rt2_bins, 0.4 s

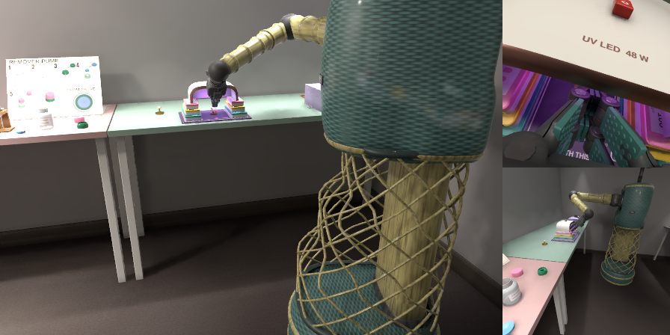R 603 -546 882, 19 -72 -66, -97 -26 1, 0. Base. Camera 381 1219 1233, 3 -93 -36, -100 -3 -1

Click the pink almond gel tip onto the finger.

0 128 128 129 128 128 128 255 128 128 128
